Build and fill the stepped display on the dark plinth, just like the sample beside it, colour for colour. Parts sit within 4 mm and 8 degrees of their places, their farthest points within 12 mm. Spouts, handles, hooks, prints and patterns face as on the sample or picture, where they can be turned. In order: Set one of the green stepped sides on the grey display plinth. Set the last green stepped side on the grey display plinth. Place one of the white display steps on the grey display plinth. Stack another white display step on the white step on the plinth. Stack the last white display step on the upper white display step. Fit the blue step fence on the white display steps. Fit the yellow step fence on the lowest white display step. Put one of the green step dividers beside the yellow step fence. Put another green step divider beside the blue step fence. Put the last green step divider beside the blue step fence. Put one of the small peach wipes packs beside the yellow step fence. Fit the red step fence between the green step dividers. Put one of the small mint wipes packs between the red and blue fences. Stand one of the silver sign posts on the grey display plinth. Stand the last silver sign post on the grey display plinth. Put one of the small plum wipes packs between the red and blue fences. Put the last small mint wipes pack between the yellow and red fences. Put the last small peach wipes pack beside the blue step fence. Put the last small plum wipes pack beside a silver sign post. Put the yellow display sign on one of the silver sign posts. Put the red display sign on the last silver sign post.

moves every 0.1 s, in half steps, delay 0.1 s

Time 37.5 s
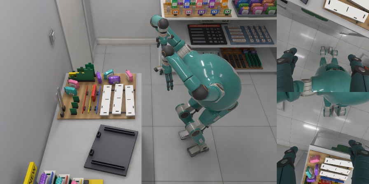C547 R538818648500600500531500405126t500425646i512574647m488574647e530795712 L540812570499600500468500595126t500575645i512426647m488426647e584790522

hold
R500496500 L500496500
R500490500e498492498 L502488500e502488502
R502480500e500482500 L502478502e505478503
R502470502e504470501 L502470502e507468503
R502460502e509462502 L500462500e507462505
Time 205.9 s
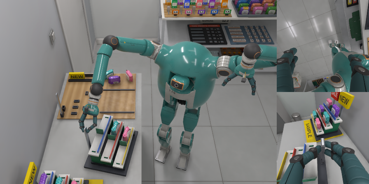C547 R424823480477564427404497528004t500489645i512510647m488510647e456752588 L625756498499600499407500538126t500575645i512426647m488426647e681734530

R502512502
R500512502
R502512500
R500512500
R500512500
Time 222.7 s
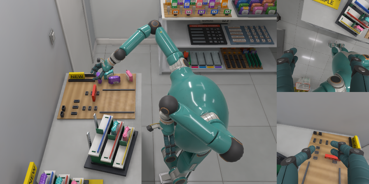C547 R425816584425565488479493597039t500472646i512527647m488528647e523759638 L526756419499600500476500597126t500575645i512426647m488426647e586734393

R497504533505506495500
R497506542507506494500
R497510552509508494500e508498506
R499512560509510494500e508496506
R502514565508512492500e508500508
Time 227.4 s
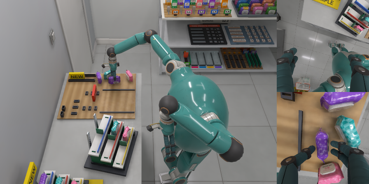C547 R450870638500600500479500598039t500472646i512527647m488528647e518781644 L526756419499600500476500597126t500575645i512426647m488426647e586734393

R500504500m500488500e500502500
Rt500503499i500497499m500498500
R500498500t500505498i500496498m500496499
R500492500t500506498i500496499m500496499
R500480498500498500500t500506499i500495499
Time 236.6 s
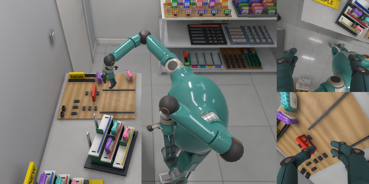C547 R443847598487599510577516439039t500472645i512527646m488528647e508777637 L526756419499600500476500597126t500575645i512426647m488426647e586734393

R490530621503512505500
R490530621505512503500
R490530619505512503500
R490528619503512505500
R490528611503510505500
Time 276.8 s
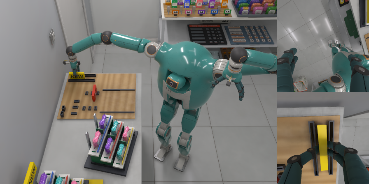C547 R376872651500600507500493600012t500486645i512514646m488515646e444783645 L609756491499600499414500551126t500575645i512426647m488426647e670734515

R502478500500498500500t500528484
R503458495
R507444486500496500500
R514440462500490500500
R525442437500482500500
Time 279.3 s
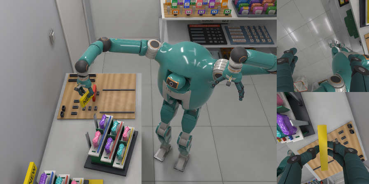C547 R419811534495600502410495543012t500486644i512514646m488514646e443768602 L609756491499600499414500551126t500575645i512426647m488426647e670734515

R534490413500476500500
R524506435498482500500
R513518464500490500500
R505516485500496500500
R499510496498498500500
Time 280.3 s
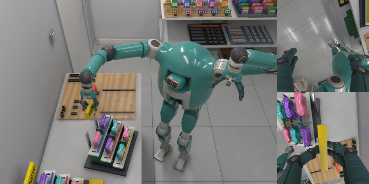C547 R427811513495600501403495523012t500486644i512514646m488514646e450767582 L609756491499600499414500551126t500575645i512426647m488426647e670734515

R518502496501500504500
R520502496
R516506497502500502500
R510508498
R503512497
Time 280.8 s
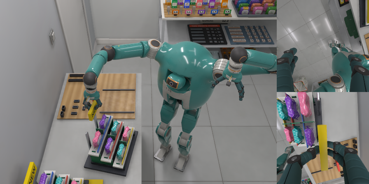C547 R431812512493600502403492523012t500486644i512514646m488514646e450768582 L609756491499600499414500551126t500575645i512426647m488426647e670734515

R500512498
R500514500
R500516500
R500520500
R500522500
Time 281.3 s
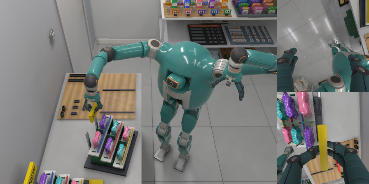C547 R431816511493600502403493522012t500486644i512514646m488514646e450769582 L609756491499600499414500551126t500575645i512426647m488426647e670734515

R500518500
R500512500
R500506500
hold
hold
R500502500500502502500t500521490i500482493m500481492
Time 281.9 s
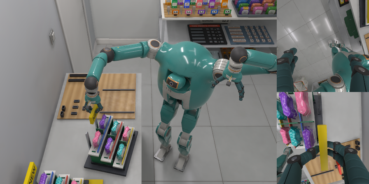C547 R431819512493600502403493522012t500486644i512514646m488514646e449771583 L609756491499600499414500551126t500575645i512426647m488426647e670734515

Rt500507497i500494498m500493498
R500502500500500500500t500499500i500501500m500501500
Rt500498500i500502500m500502500
Rt500498500i500503500m500503500
Rt500497500i500504500m500504500
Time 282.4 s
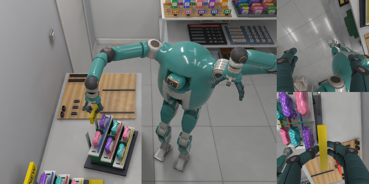C547 R431819511492600502403492523016t500484645i512516646m488516646e449771583 L609756491499600499414500551126t500575645i512426647m488426647e670734515

Rt500494500i500505500m500506500
Rm500504500
Ri500503500
Rm500501500
hold
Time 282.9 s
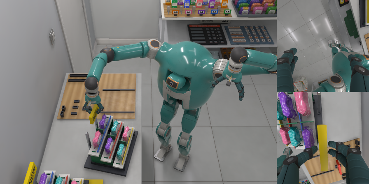C547 R431819512492600502403492523028t500477645i512522646m488522647e449771583 L609756491499600499414500551126t500575645i512426647m488426647e670734515

R500492500
R500480500t500499501
R500462502500498500500
R499450506500494500500
R496450519500480500500e498472519
R493460534500464500500
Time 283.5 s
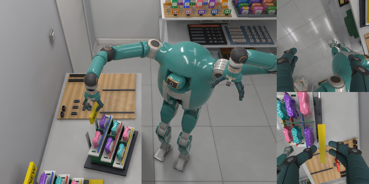C547 R431812512492600502403492521029t500476646i512522646m488522647e450768583 L609756491499600499414500551126t500575645i512426647m488426647e670734515

R489478554500446500500
R488490566500432500500
R486504573500426500500
R486514575500424500500
R486526575500422500500e485506589
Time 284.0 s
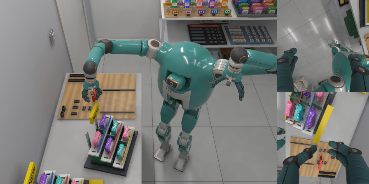C547 R428806527492600498405492469029t500476646i512522646m488522647e444766600 L609756491499600499414500551126t500575645i512426647m488426647e670734515

R486538573500420498500e491506588
R486548573502420498500
R486554575502422500500
R486554573500422500500
R484554573500422500500
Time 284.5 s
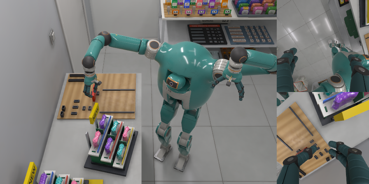C547 R425817548496600494452493412029t500476646i512522646m488522647e442768624 L609756491499600499414500551126t500575645i512426647m488426647e670734515

R486556575500422500500
R486556575500420500500
R486556573500420500500
R484554573500422502500
R486554573500422502500
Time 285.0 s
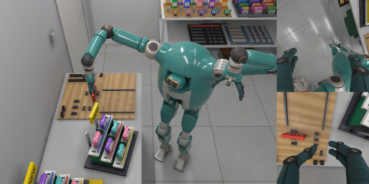C547 R421833568502600493525492403029t500476646i512522646m488522647e446768642 L609756491499600499414500551126t500575645i512426647m488426647e670734515

R486554573500420500500
R486556573500420500500
R484556573500420502500
R486556573500422502500
R487554571500426502500
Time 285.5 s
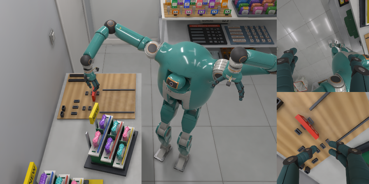C547 R417848589506600496584493446029t500476646i512522646m488522647e451766652 L609756491499600499414500551126t500575645i512426647m488426647e670734515

R488552558500436502500
R492546545502450502500
R494534528502470500500
R497522513500486500500
R498512502500494500500
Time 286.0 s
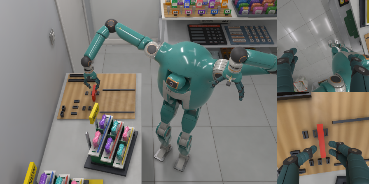C547 R415861603507600500600493495029t500476646i512522646m488522647e452766654 L609756491499600499414500551126t500575645i512426647m488426647e670734515

hold
hold
hold
R502508500
R502518500
R500532498
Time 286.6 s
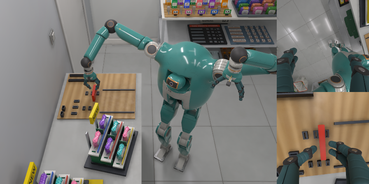C547 R415863604507600500600493498029t500476646i512522646m488522647e451766653 L609756491499600499414500551126t500575645i512426647m488426647e670734515

R500540498
R500534500
R500522500t500505500i500496500m500496500
R500510500t500506500m500495500
Rt500506500i500496500m500495500
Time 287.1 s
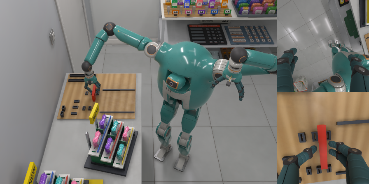C547 R415871604507600500600493498028t500477646i512522646m488522647e449770651 L609756491499600499414500551126t500575645i512426647m488426647e670734515

Rt500506500i500496500m500495500
Rt500506500i500496500m500495500
Rt500506500i500496500m500495500
Rt500502499i500501500m500499500
Rt500513494i500492497m500491496
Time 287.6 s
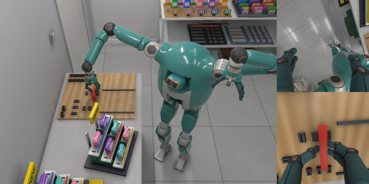C547 R415872603507600500600493498015t500485647i512517647m488516647e449770651 L609756491499600499414500551126t500575645i512426647m488426647e670734515

R500502500t500524488i500482493m500482492
Rt500531482i500475489m500475488
R500498500t500529482
R500490500t500529482m500475488
R500478500t500529483
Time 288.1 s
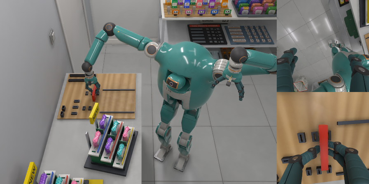C547 R415872604507600500600493498012t500487645i512516646m488515646e449770651 L609756491499600499414500551126t500575645i512426647m488426647e670734515

R501460496i500476489
R502440491
R503422479
R505410466
R506402454500502500500
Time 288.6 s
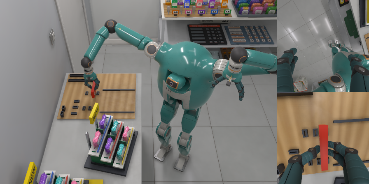C547 R415858601507600500600493498012t500487645i512516646m488516646e452766653 L609756491499600499414500551126t500575645i512426647m488426647e670734515

R506398445
R507396441500502498500
R507398441500504498500
R508398443
R508398443500502500500e480504457
